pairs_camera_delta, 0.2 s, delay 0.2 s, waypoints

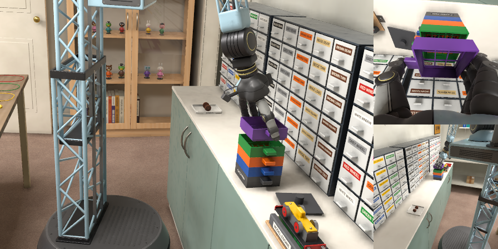R 246 -1 1387, 34 85 40, -21 -34 92, 142, tips 0 -83 177, 30 82 179, 0 81 179, -30 81 179. Camera 674, 6 -93 -35

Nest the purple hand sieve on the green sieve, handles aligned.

position x=-1 y=+18 z=+9 rotation rx=+0.0 ry=+0.1 rz=-0.1 grip=-14 thumb thumb_x=+0 thumb_y=+14 thumb_z=+3 index index_x=+0 index_y=-7 index_z=+2 middle middle_x=+0 middle_y=-7 middle_z=+2 ring ring_x=+0 ring_y=-8 ring_z=+2
